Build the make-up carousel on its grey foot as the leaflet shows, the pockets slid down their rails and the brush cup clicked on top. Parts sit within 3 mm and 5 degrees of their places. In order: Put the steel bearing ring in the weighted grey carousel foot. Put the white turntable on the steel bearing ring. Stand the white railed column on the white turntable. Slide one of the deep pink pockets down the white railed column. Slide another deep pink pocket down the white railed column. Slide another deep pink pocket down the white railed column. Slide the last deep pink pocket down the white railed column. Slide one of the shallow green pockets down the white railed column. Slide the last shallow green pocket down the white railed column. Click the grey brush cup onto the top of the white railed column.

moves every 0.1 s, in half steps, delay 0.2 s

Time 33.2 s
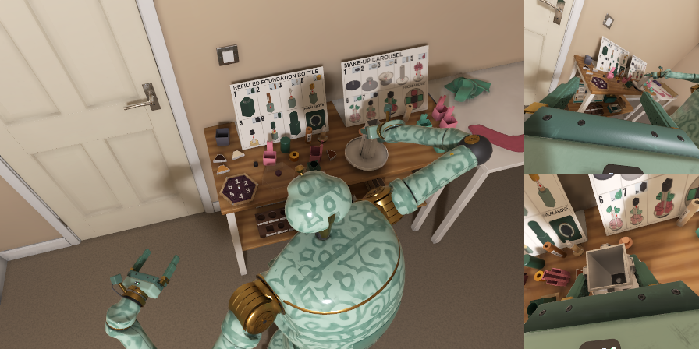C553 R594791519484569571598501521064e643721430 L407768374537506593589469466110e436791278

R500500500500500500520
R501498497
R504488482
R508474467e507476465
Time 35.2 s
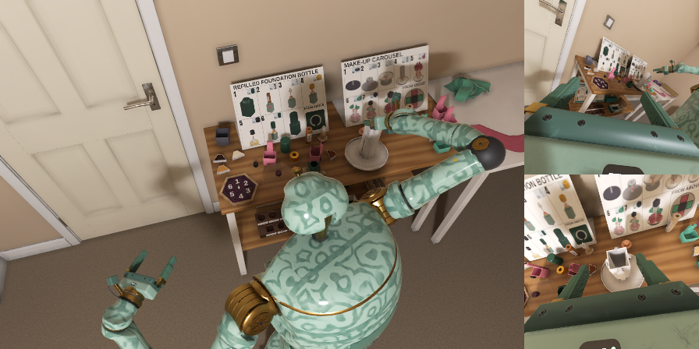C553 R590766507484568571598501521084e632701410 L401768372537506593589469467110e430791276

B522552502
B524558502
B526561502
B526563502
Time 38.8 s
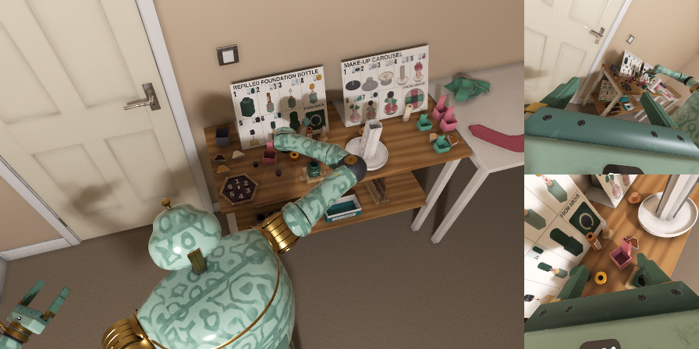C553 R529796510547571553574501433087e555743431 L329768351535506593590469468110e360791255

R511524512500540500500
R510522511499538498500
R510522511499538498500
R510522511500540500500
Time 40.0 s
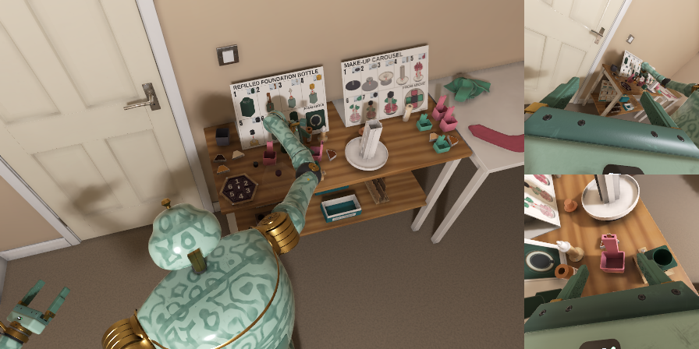C553 R534810517569572503505499400087e523771448 L328768351535506593590469468110e360791255

R501498502
hold
hold
R512516501500502500500
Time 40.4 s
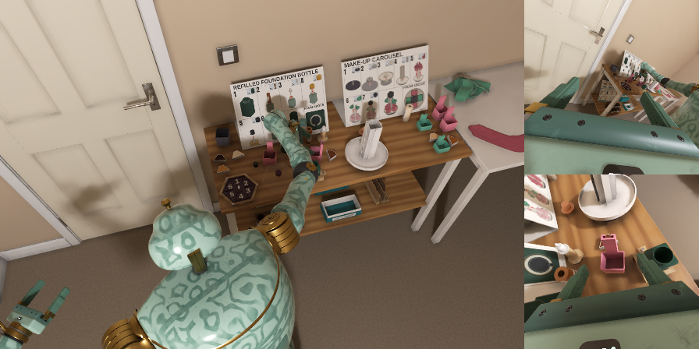C553 R534810517569572503504500400087e522770448 L329768351535506593590469468110e360791255

R521534503
R528552502500502500500
R532560502
R529552499502500499500
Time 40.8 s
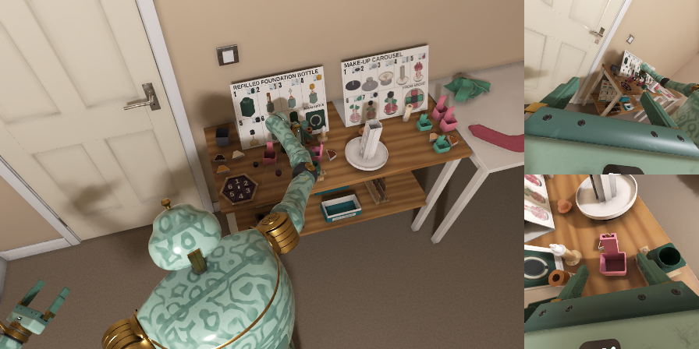C553 R537816518569572502503500400087e521772448 L329768351535506593590469468110e360791255

R520536499
R509518500
R503506501
hold
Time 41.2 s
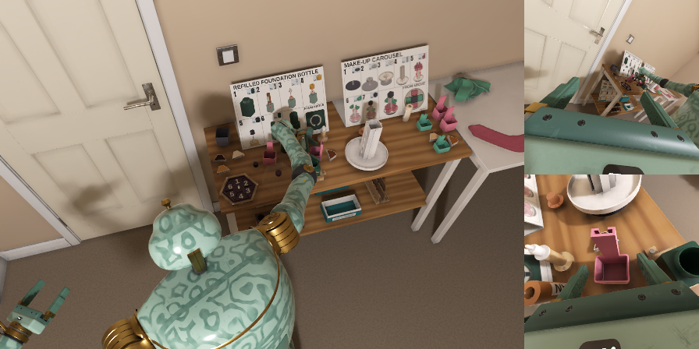C553 R542825518570572502503500400087e521774447 L329768351535506593590469468110e360791255

hold
R502498499500500500460
R502498499500500500460
R500498500500500500460
R500500500500500500460
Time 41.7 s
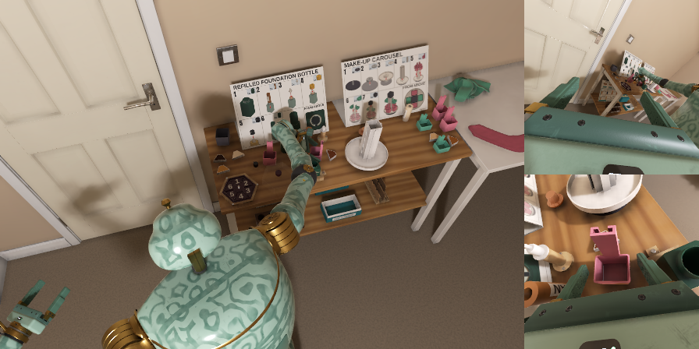C553 R542825518570572502503500400062e521774447 L329768351535506593590469468110e360791255

R499496498500500500490
R499478498500500500490
R504456500500500500490
R518432500500498500500
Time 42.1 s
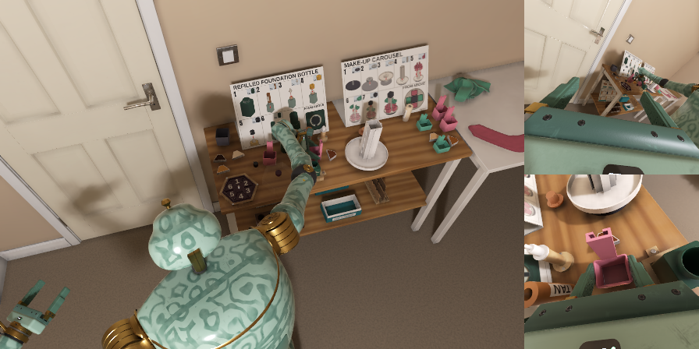C553 R542824518570572502503500400056e522773447 L329768351535506593590469468110e360791255

R533418499500496500500e546464494
R548412498500494500500
R555412497500492500500
R556414496500492500500
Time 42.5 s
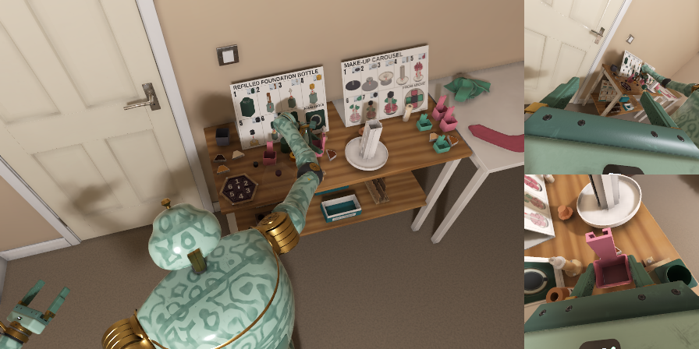C553 R548807518570572504506500400056e530767446 L329768351535506593590469468110e360792256

R559414497500492500500
R559414497500492500500
R559414497500492500500
R557414498502492499500
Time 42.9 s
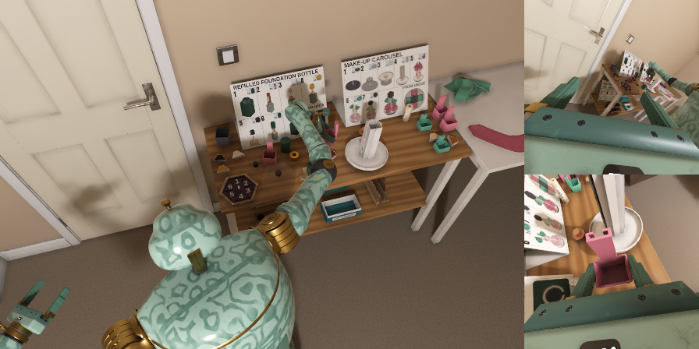C553 R560789517569572509512500401056e540758443 L329768351535506593590469468110e360791256

R557414498502492499500
R556416496502492499500
R555428497500492500500
R547462501500494500500
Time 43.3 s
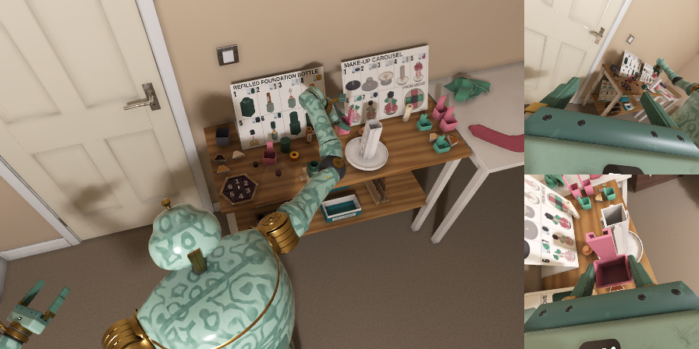C553 R571774517569572513517501402056e544751440 L329768351535506593590469468110e360791256

R536498504
R520508504
R507504501
hold
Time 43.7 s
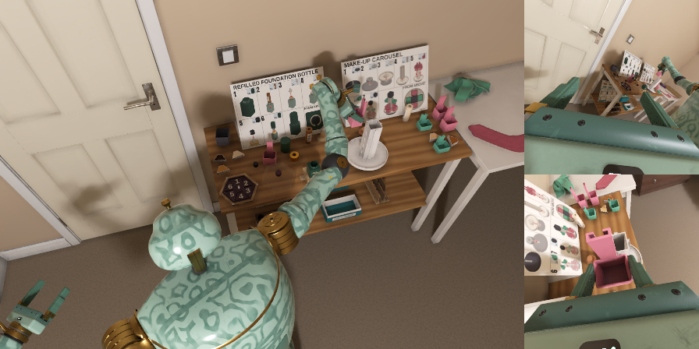C553 R580768517568572515521501402056e545749440 L329768351535506593590469468110e360792255

hold
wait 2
R499500498
hold
hold
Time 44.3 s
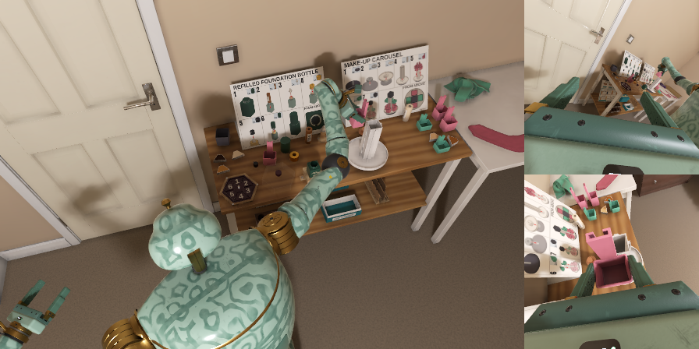C553 R580768517568572515521501402056e545749439 L329768351535506593590469468110e360791256

hold
R510502493
R521504487500502500500
R526504485500504500500
R524504486
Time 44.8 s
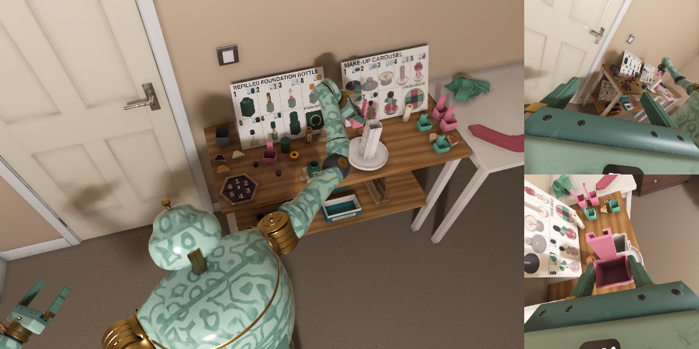C553 R581769516568571515521501402056e547749438 L328768351535506593590469468110e360791256

R515506490
R506506495
R501508497
R499510498
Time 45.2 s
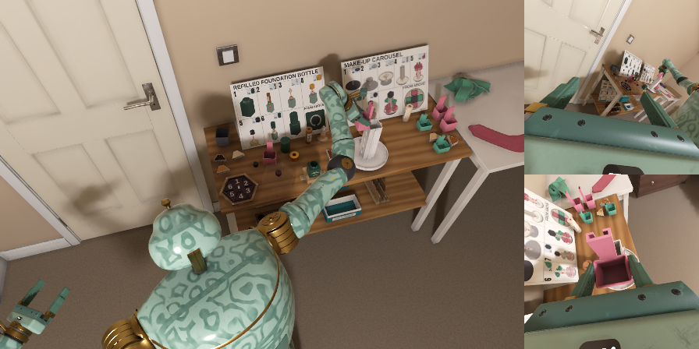C553 R585770514569571514519501402056e550747436 L329768351535506593590469468110e360791255

R500510500
R500510500
hold
hold
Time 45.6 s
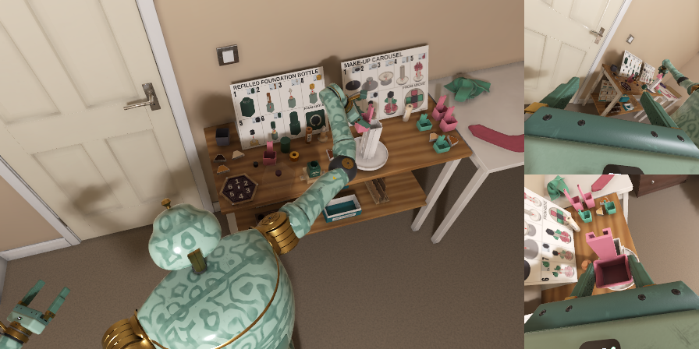C553 R585773514568572514519501402056e550747435 L329768351535506593590469468110e360791256

hold
R500524500
R502552499
R502576499
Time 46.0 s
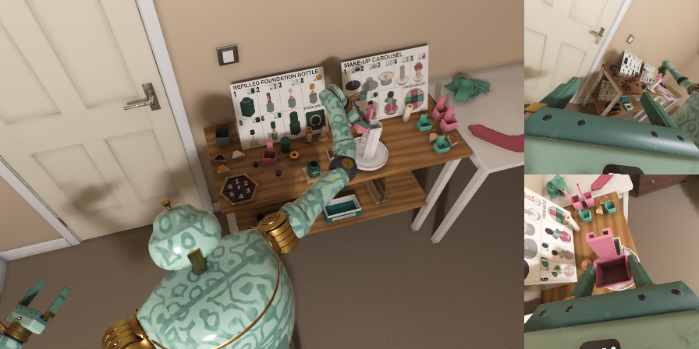C553 R585773514568572514519501402056e551747435 L329768351535506593590469468110e360791256

R502588499500500500500
R502598499
R502600499
R500598500
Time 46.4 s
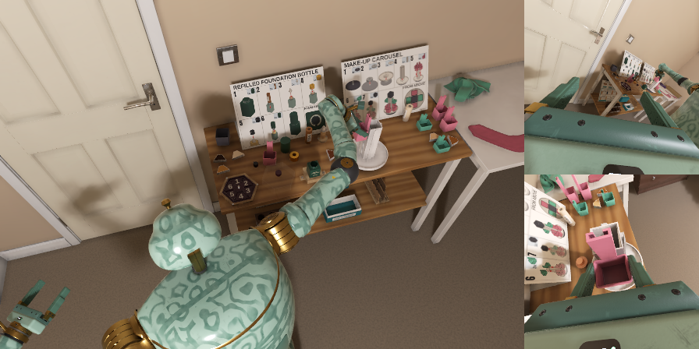C553 R585790514569571514519500402056e551749434 L329768351535506593590469468110e360791255

R499592498
R501572497
R502552499
R500532500
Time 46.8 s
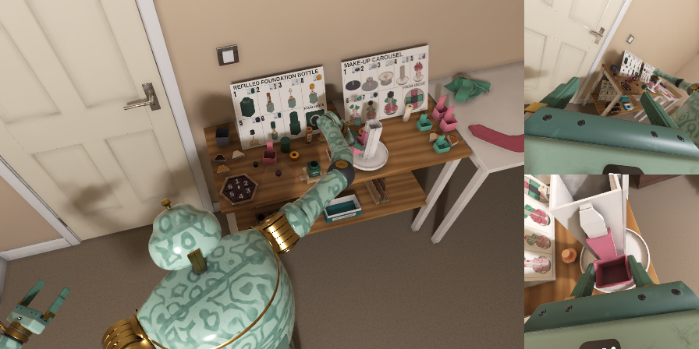C553 R585811514569571513519500402056e549756436 L329768351535506593590469468110e360791256

R500520500
R500510500
hold
hold
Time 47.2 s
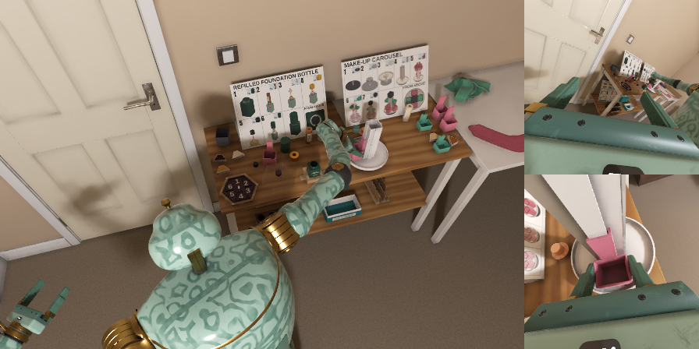C553 R585817514569571514519500402056e547759437 L329768351535506593590469468110e360791256

hold
R500500500500500500522
hold
R498498487
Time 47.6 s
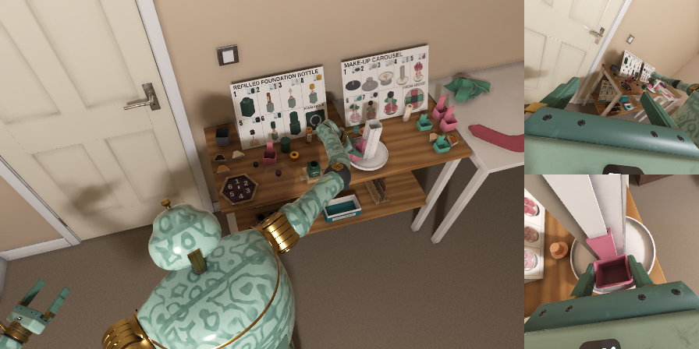C553 R585817514569571514519500402073e547759437 L329768351535506593590469468110e360791256

R494496474
R488496468
R486496471
R486496473500500500500
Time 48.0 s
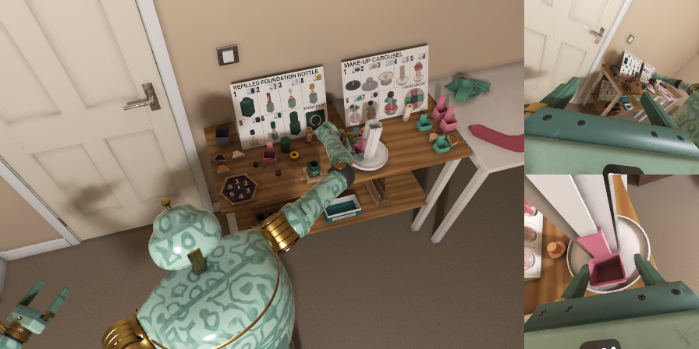C553 R584817510569571514519501402078e551754434 L329768351535506593590469468110e360791256

R489496474
R493498477
R495498480
R497498486
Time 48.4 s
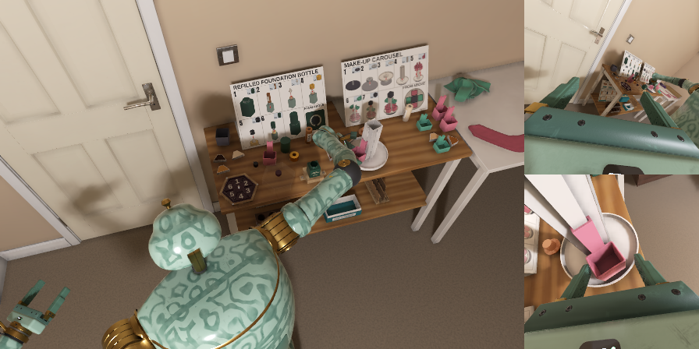C553 R581817505569571514520501402078e554748432 L329768351535506593590469468110e360791256

R498498492
R500498496
hold
hold
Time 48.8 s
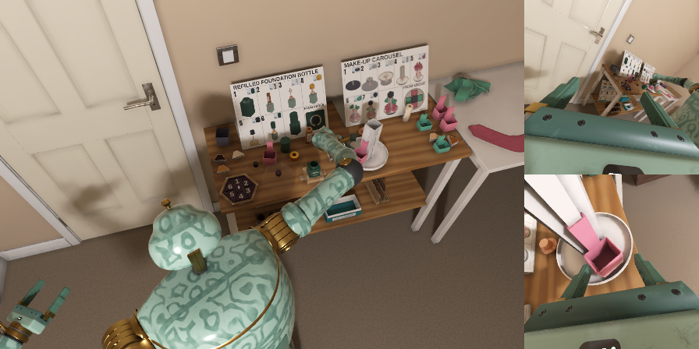C553 R581816503569571514519501402078e555746431 L329768351535506593590469468110e360791256

hold
R483484497500500500503
R463468494500498500500
R436460494500490500500
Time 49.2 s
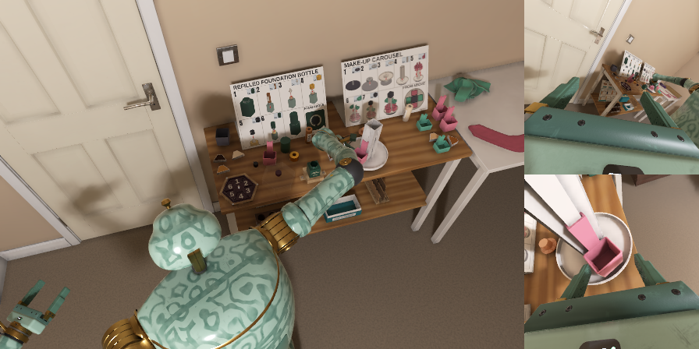C553 R578814502569571514520501402081e555745431 L329768351535506593590469468110e360791256

R416462498498480501500
R408472504498470501500
R411482509499464503500
R411488511497462504500
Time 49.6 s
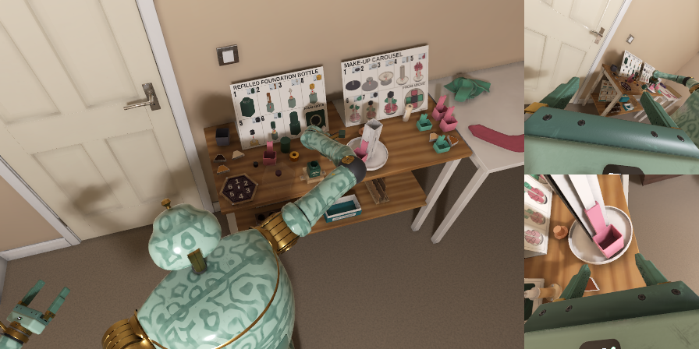C553 R561807502565572525536500407081e556740429 L329768351535506593590469468110e360791256

R411488511497462504500
R409488510498462501500
R409490510498462501500
R409490510499462503500
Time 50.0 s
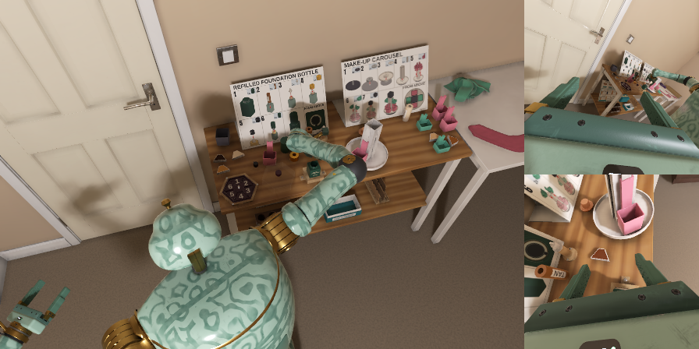C553 R542805505555573541560499420081e556740429 L329768351535506593590469468110e360791256

R411490509497462504500
R411488509497462504500
R411488509499462503500
R410492507499462503500
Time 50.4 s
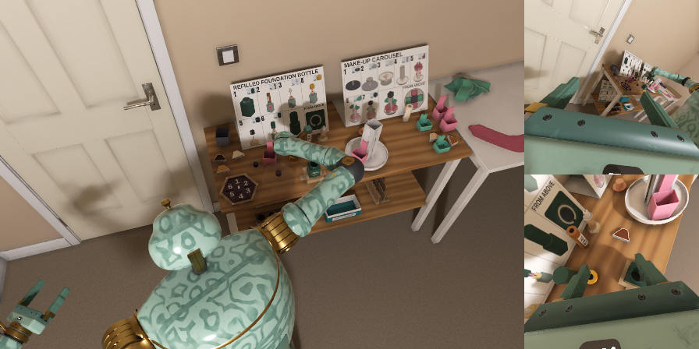C553 R525803506543574552578499437081e554744431 L329768351535506593590469468110e360791256

R410494507497462504500
R411500507496462502500
R415510505498460501500e484530513
R420524505499462503500e480526514
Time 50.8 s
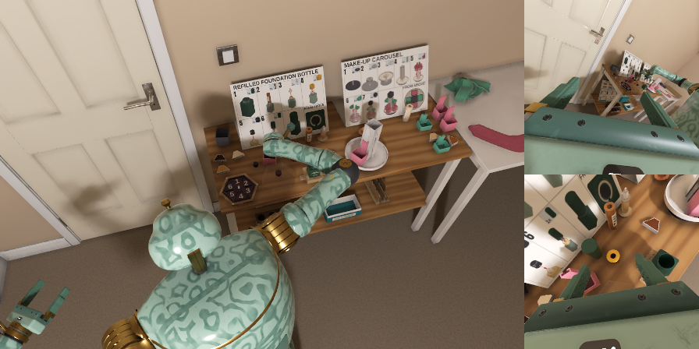C553 R506802508526576560592499461081e551751434 L329768351535506593590469468110e360791256

R428536505499464503500
R444538504498470501500
R461530502498478501500
R479516499
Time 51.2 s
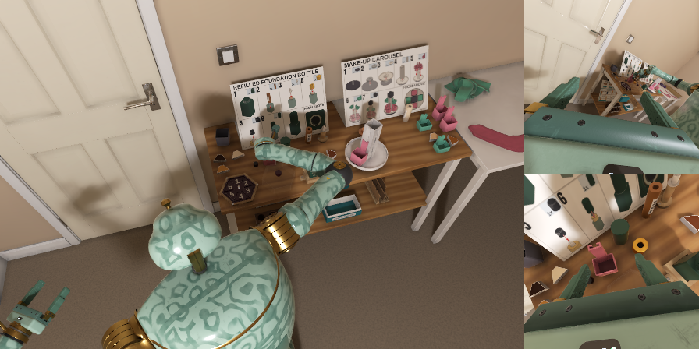C553 R491808509510576564599499486081e547758437 L328768351535506593590469468110e360791255

R495504498501496502500
hold
R502500499
R501504502
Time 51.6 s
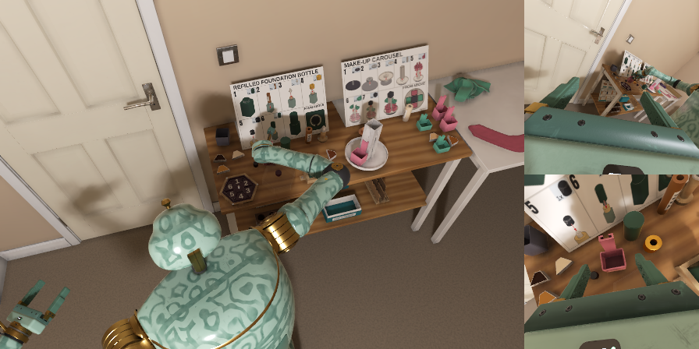C553 R488810509506576564600500491081e547759437 L329768351535506593590469468110e360791255

R502518508
R502534517
R502550526499502498500
R502558530
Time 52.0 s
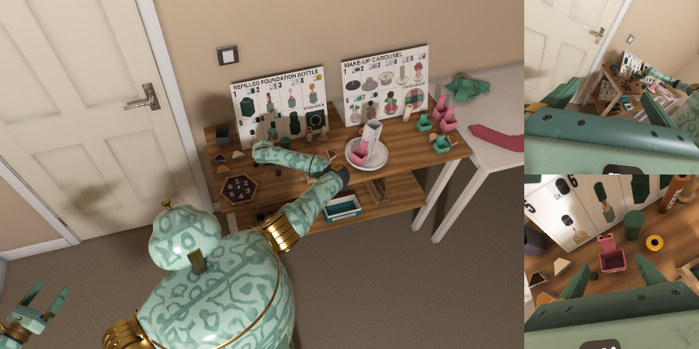C553 R488814511506577564600500491081e546761437 L329768351535506593590469468110e360791255

R501550524500500500500
R504534516
R504516507
R501504502
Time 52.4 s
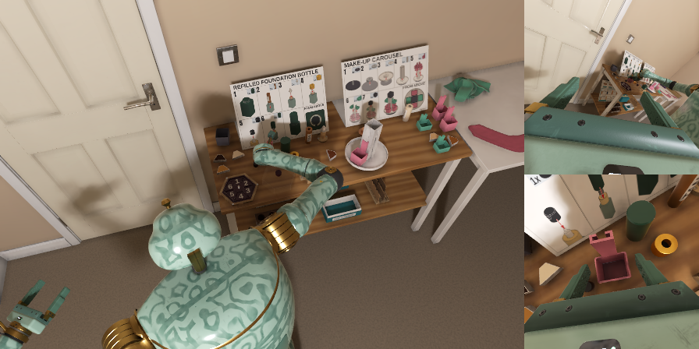C553 R489824516507577564600500490081e542767439 L329768351535506593590469468110e360791255

R500500500
hold
R500500500500500500460
R499500498500500500460
R501498497500500500460
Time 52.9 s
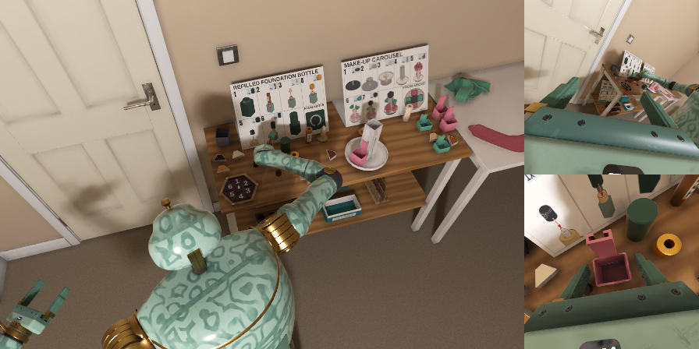C553 R489825517507577564600500490076e542768439 L329768351535506593590469468110e360791255

R502498499500500500490
R500494500500500500490
R497474499500500500490
R495452494
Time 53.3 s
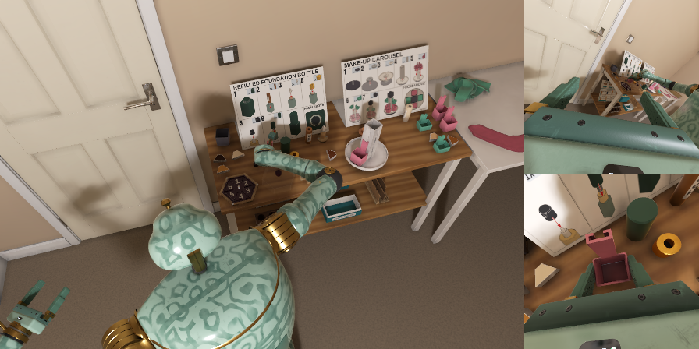C553 R489825517507577564600500490055e542768439 L329768351535506593590469468110e360791255

R472440476
R445440454
R428448438
R421454432
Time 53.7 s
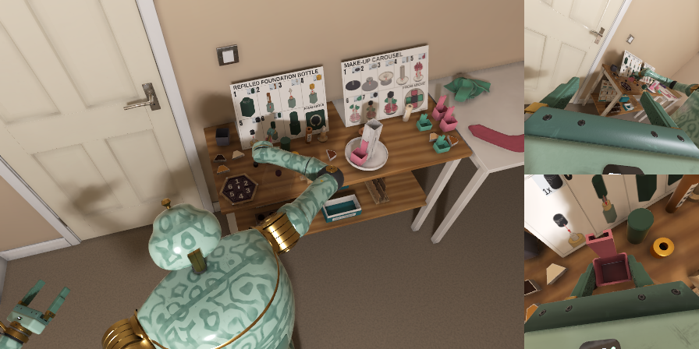C553 R485815513506577564600500490055e541765439 L329768351535506593590469468110e360791255

R418458431
R417458430500498500500
R416458431500494500500
R416458431500488500500
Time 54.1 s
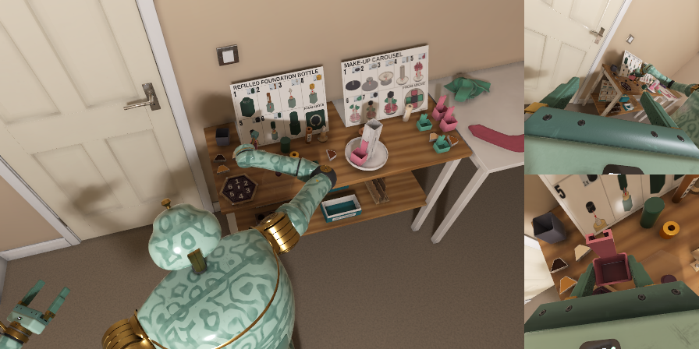C553 R467804497506577564600500491055e533770443 L329768351535506593590469468110e360791256

R414458431500480500500
R412458428500472500500
R412458428500466500500
R413460430498462501500
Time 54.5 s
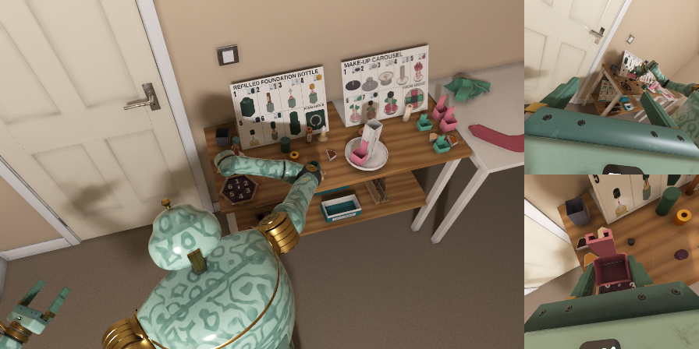C553 R449796483498577564600500504055e520773448 L329768351535506593590469468110e360791256

R413460430498460501500
R412458428499460503500
R412458428501462502500
R412458428501460502500e420494507
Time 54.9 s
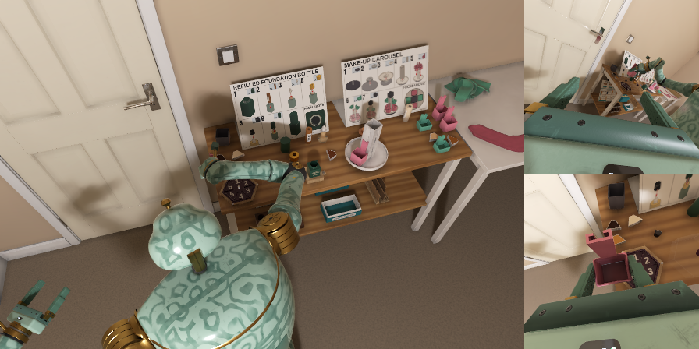C553 R430787468480577561595500532055e507772451 L329768351535506593590469468110e360791256

R414458427498460501500e422484506
R416458426498460501500e427472506
R416456426498462501500
R415458424499462503500
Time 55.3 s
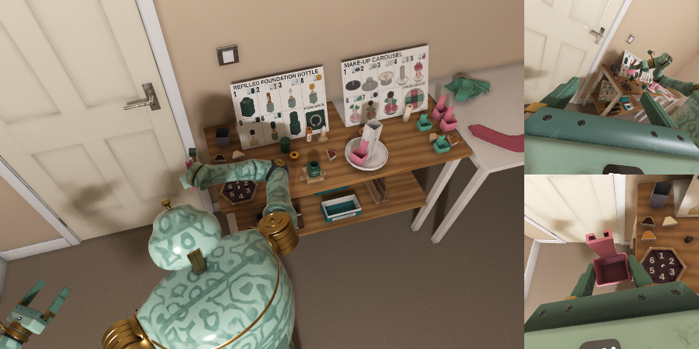C553 R414780454465577554584500554055e490768453 L328768351535506593590469468110e360791256

R413458425499460503500
R416458426501460502500e416498475
R418458427498462501500e416500471
R421460428498464501500
